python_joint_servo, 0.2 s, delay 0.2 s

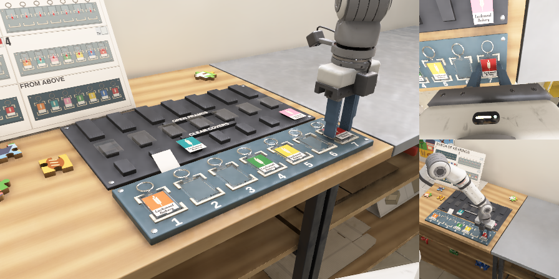R joints 21 41 108 -2 31 -41, 541 -191 15, 0 -2 -100, 36 -93 2, 34. Torso joints 483. Camera 0 197 317, 85 -23 -47, -24 -97 2
arm.servo_j([0.371, 0.716, 1.881, -0.031, 0.534, -0.718])
arm.gripper.move(0.034)
torso.move(0.483)

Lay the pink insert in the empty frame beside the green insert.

arm.servo_j([0.370, 0.706, 1.882, -0.030, 0.543, -0.718])
arm.gripper.move(0.044)
